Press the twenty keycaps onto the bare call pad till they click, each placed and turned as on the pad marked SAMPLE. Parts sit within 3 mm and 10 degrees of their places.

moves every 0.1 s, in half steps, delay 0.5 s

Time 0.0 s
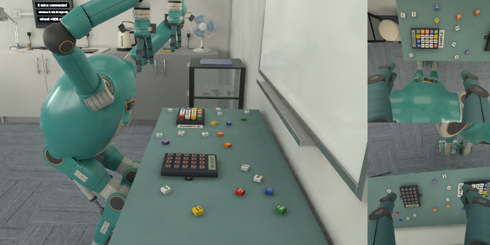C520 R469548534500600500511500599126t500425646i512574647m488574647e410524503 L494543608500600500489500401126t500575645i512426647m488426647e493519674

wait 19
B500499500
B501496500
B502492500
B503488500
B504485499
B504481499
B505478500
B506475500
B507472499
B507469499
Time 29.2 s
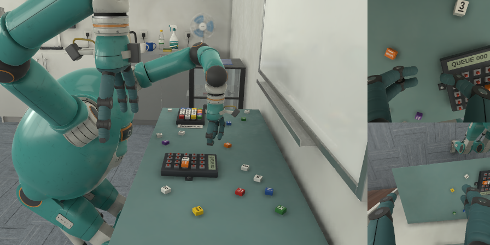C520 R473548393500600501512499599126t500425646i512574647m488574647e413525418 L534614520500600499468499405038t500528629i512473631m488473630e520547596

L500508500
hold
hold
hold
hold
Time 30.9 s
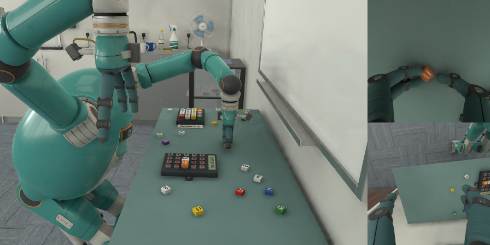C520 R473548393500600500512500599126t500425646i512574647m488574647e413525418 L544625532500600500488500401023t500522629i512482631m488482630e522553603

L500500500t500488494i500509495m500508495
L500492500t500491495i500507496m500507496
L498478498500504500500t500492496i500506497m500506497
L492454490500518500500t500493496i500505497m500505498
L484436475500536500500t500494497m500504498
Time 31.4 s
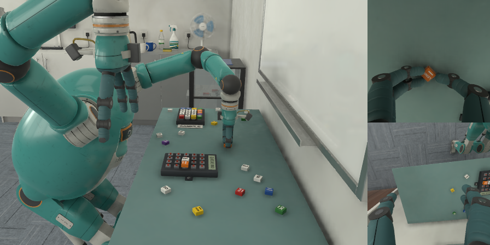C520 R473548393500600500512500599126t500425646i512574647m488574647e413525418 L544625532500600500488500401018t500520629i512485631m488485630e522553603

L470444455500560500500t500495497e495474468
L458462438500582500500i500504498m500503498e500484451
L452482429500592502500e504500442
L451496427500594502500e505510438
L449500425500594500500t500496498m500503499e502510434
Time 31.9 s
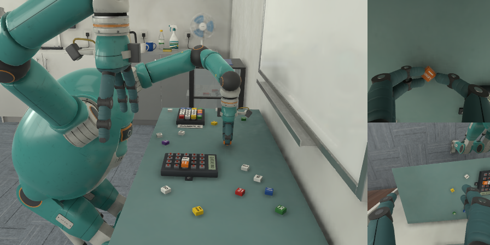C520 R473548393500600500512500599126t500425646i512574647m488574647e413525418 L543618531500600500478500402018t500520629i512485631m488485630e521550601

L449500425500594500500e498508433
L449500425500594500500i500503498
L449500425500596500500
L449502425500596500500
L451502427500594500500
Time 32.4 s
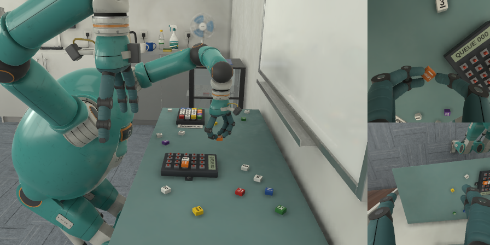C520 R473548393500600500512500599126t500425646i512574647m488574647e413525418 L533611515500600500420500440018t500520629i512485631m488485630e521549589

L455506434500588500500
L461510445500576500500
L476512464498552500500
L488508482498528500500e494504483
L496504493500512500500e494494493
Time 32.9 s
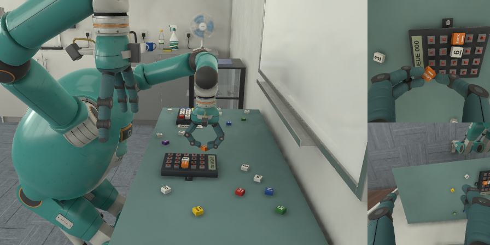C520 R473548393500600500512500599126t500425646i512574647m488574647e413525418 L517611493500600500406500534018t500520629i512485630m488485630e518553565

Le498496498
L500500500
hold
hold
hold
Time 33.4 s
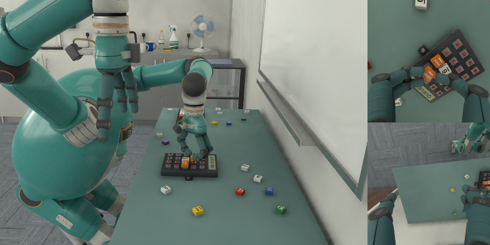C520 R473548393500600500512500599126t500425646i512574647m488574647e413525418 L510613482500600500434500575018t500520629i512485630m488485630e516556557

L500512502500502500500
L500522502500504500500
L500522502
L500516500
hold
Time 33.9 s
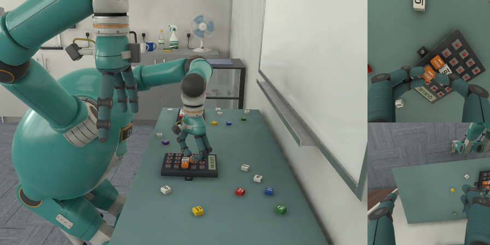C520 R473548393500600500512500599126t500425646i512574647m488574647e412525418 L510613482500600500435500576018t500520629i512485630m488485630e516555557

L500502500
hold
hold
Lt500498499i500502499m500502499
Lt500501500i500501500m500501500
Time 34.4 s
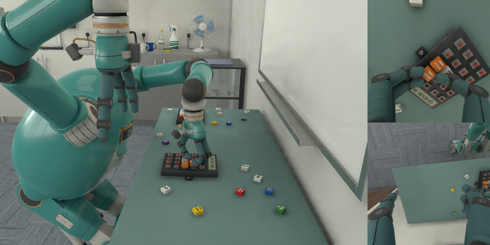C520 R473548393500600500512500599126t500425646i512574647m488574647e412525418 L510618482500600500436500577018t500520629i512485630m488485630e516558557

L502498500i500499500m500499500
L502492498
L502492498t500501500
Lt500499500i500498500m500498500
Lm500498500
hold
Lt500499500
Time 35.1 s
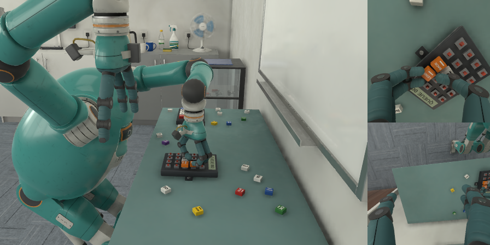C520 R473548393500600500512500599126t500425646i512574647m488574647e412525418 L510618482500600500436500577019t500521629i512484631m488485631e516558557

Lt500494500i500505500m500505500
hold
Li500505500m500505500
Lt500497500i500504500m500504500
Lt500502500i500501500m500501500
Lt500498499i500503499m500503499
Lt500498500i500501500m500501500
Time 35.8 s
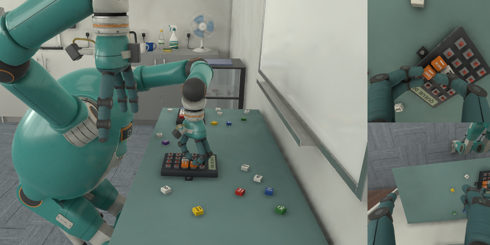C520 R473548393500600500512500599126t500425646i512574647m488574647e412525418 L510617482500600500436500577015t500517629i512484631m488485631e516557557

Lt500498499i500502499m500502499
L500502500t500499500i500500501m500499500
L500510500
L500518500t500499501
L500522500
L500526500i500499501m500500501
Lt500501501m500499501
Lt500499500i500501500m500501500
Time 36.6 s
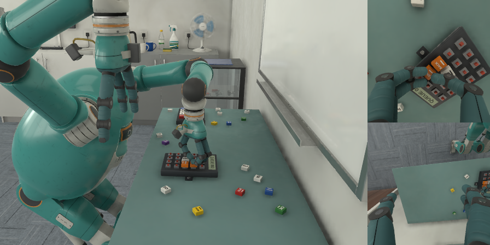C520 R473548393500600500512500599126t500425646i512574647m488574647e412525418 L510617482500600500436500577005t500512629i512490631m488490630e516558557

Lt500497500i500503500m500502500
Lt500495499i500504499m500503499
L498512502t500498500i500501500m500501500
L498496502t500508503i500493502m500493502
L499486506500496502500t500517505i500483503m500486503
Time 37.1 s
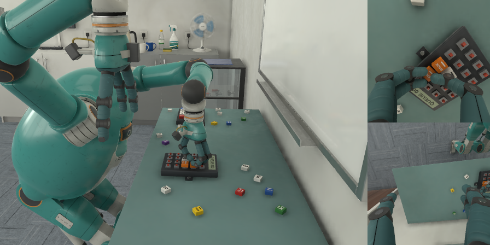C520 R473548393500600500512500599126t500425646i512574647m488574647e412525418 L510618482501600499436501577005t500512627i512490629m488490629e516558557

L503482514500490500500t500518503i500482502m500483502
L508484535500476500500i500487501
L516484566500454500500t500506500
L525486597500434500500
L528494619500422500500t500501500e522476618
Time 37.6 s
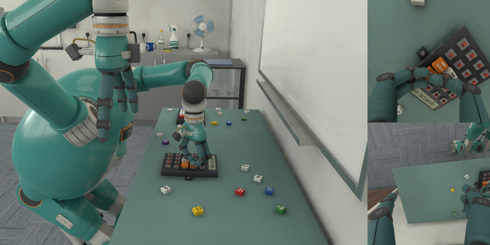C520 R473548393500600501512499599126t500425646i512574647m488574647e412525418 L510618482500600500436500577002t500510627i512491628m488490628e516558557

L530500629500418500500e513478626
L532500630500418502500e503484628
L533500632500418502500
L530500631500418500500
L530500631500418500500
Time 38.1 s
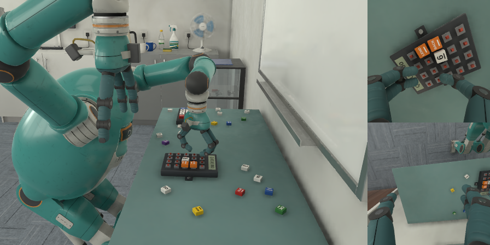C520 R473548393500600501512499599126t500425646i512574647m488574647e412525418 L514614496500600500414501551038t500528630i512473630m488474630e520555571

L532500630502418502500e460496619
L532500630502418502500e449492613
L530500629500418500500
L530502631500418500500
L530504631502418502500
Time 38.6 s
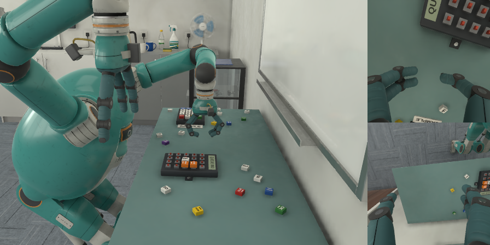C520 R473548393500600501512499599126t500425646i512574647m488574647e412525418 L522614531500600499403500477038t500528630i512473630m488473630e520551607

L529514623502422502500
L527530607502428500500
L519536580502444500500e459510540
L512528545500468500500
L506514519500484500500
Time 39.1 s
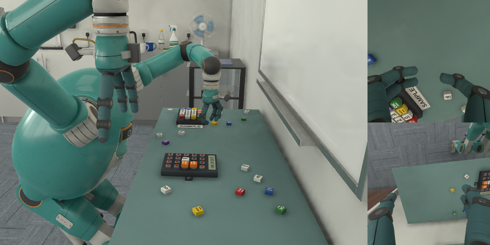C520 R473548393500600501512499599126t500425646i512574647m488574647e412525418 L532614571500600499454499411038t500528630i512473630m488473630e502552643

L501506506
hold
hold
L500500500
hold
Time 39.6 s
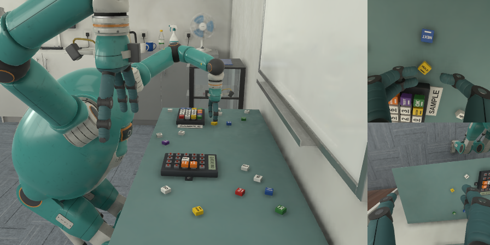C520 R473548393500600501512499599126t500425646i512574647m488574647e412525418 L537621592500600499504499400038t500528630i512473630m488473630e493555653

hold
L502510500500498500500t500494500i500505500m500505500
L502520500500496500500
L502520500i500505500m500505500
L500514498i500505500m500505500
L500508498t500498500i500505500m500505500
Lt500498500i500505500m500505500
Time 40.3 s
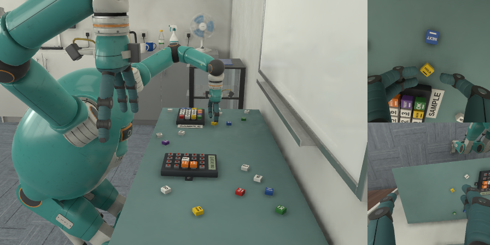C520 R473548393500600500512500599126t500425646i512574647m488574647e412525418 L537621593500600500505500400038t500528630i512473630m488473630e493555653

Lt500497500i500505500m500505500
Lt500496499i500505500m500505500
Li500505500m500505500
Lt500499498i500501499m500501499
Lt500494497i500505497m500505497
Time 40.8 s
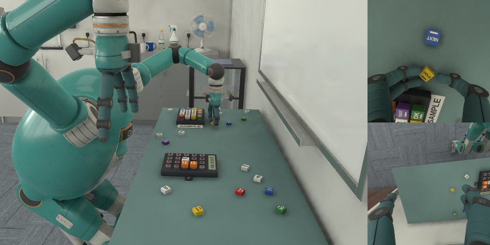C520 R473548393500600500512500599126t500425646i512574647m488574647e412525418 L538625592500600500507500400024t500522630i512481630m488481630e494556652

Lt500489494i500509495m500508495
hold
L500492500t500492496i500507496m500507496
L499478496500498500500t500493497i500506497m500506497
L495454479500494500500t500494497i500505497m500505497
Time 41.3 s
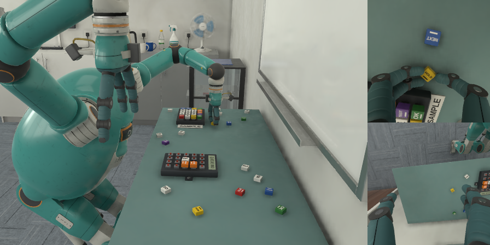C520 R473548393500600500512500599126t500425646i512574647m488574647e412525418 L538625592500600500507500400018t500520629i512484631m488485631e493556652

L493438457502490500500t500495497m500504497
L487444421500486500500t500495498i500504498m500504498e537472455
L481462392500482500500t500496498m500503498e553470435
L477482374500478500500e564474417
L475496368500476500500i500503498m500503499e565478404
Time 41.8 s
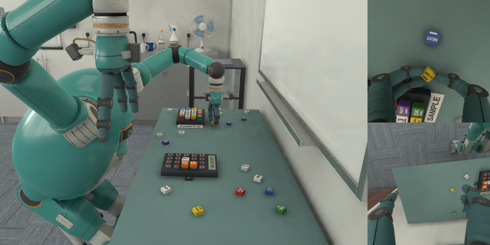C520 R473548393500600500512500599126t500425646i512574647m488574647e412525418 L537622591500600500508500400018t500520629i512484631m488485630e494555652

L477500366500478500500e561480393
L477500364498478500500e551482389
L475500364498476498500e542484382
L475498366498476498500t500497498e531486379
L475498366500478500500e521490373
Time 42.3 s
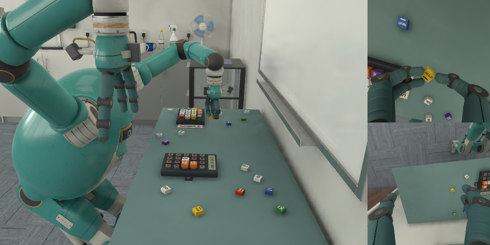C520 R473548393500600500512500599126t500425646i512574647m488574647e413525418 L533611569500600500522500402018t500520629i512484630m488485630e505549638

L475500366500478500500e511494371
L475500366498478498500e499496373
L476500370498478498500e489502375
L476506382498480500500e482506387
L481510402498482500500e480512408
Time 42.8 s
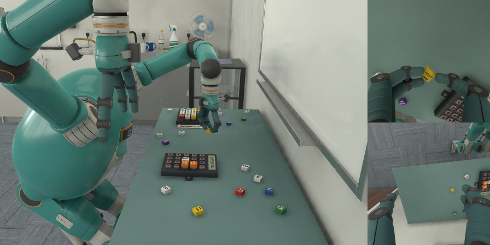C520 R473548393500600500512500599126t500425646i512574647m488574647e412525418 L526611529500600500544500410018t500520629i512484630m488485630e519544599

L488510437498488498500
L495508468498494498500
L499504488
hold
hold
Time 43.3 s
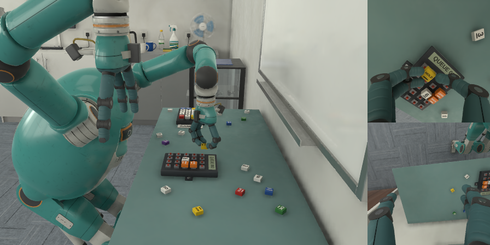C520 R473548393500600500512500599126t500425646i512574647m488574647e412525418 L519612497500600501560501420018t500520629i512484630m488485630e517544571

hold
hold
L500512502500504500500
L503524503500508500500
L502522502
L500514500500502500500
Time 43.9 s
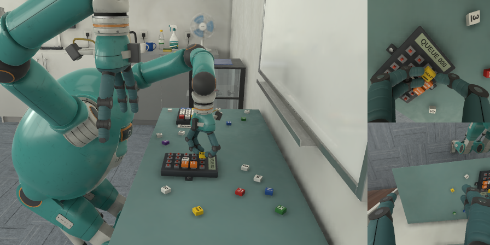C520 R473548393500600500512500599126t500425646i512574647m488574647e412525418 L517614488500600500565500424018t500520629i512484630m488485630e515546562

L498508500
hold
hold
hold
hold
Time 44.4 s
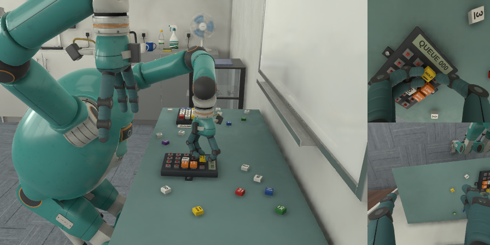C520 R473548393500600500512500599126t500425646i512574647m488574647e412525418 L518617488500600500562500422018t500520629i512484630m488485630e515548563

Lt500498499i500502499m500502498
Lt500499500i500501500m500501500
L502498500t500501500i500499500m500499500
L500494502
L497490503
L496492501t500499500
Li500499500m500498500
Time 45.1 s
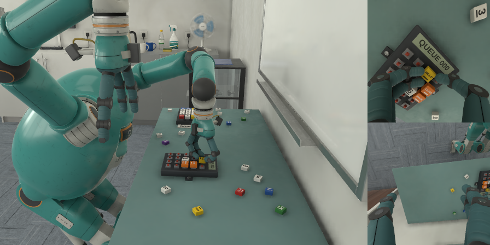C520 R473548393500600500512500599126t500425646i512574647m488574647e412525418 L517618488500600500562500422018t500520629i512485630m488485630e516548563

hold
Lt500499500i500499500
Lt500495500i500504500m500504500
Lt500494500
Lm500505500
